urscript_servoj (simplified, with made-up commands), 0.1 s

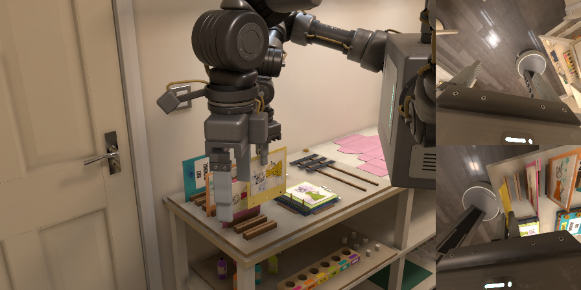R joints 108 14 -111 116 -68 10 -40, 445 -108 1036, -1 -1 -100, 77 -64 0, 4. L joints -7 134 10 112 -71 39 126, 384 502 1247, 0 0 -100, 0 -100 0, 110. Torso joints 811. Base. Camera 258 1029 1521, 25 -90 -35, -97 -25 -4
right: servoj([1.8882, 0.2521, -1.9379, 2.0234, -1.1928, 0.1660, -0.7038])
right: rq_move(246)
left: servoj([-0.1302, 2.3323, 0.1760, 1.9510, -1.2336, 0.6879, 2.1946])
left: rq_move(0)
set_torso([0.811])
set_base([0.000, 0.000, 0.0000])

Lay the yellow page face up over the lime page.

right: servoj([1.9442, 0.3449, -1.9172, 2.1834, -1.2205, 0.2000, -0.6427])
right: rq_move(255)
left: servoj([-0.1314, 2.3323, 0.1775, 1.9530, -1.2325, 0.6866, 2.1977])
